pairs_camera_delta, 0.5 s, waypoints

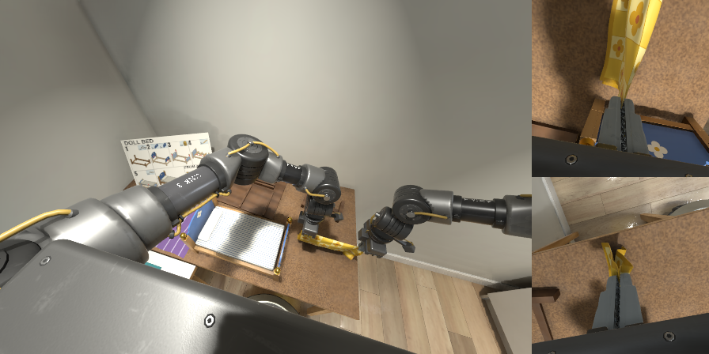R 361 263 664, 0 64 77, -30 73 -61, 2. L 163 214 706, 0 64 77, -30 73 -61, 2. Base. Camera 817, 0 -64 -77

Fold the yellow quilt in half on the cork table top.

R: position x=-17 y=+82 z=+16 rotation rx=+0.0 ry=-0.1 rz=+0.1 grip=+1 | L: position x=-17 y=+82 z=+15 grip=+1 | base forward=+0 left=+0 turn_left=+0.0
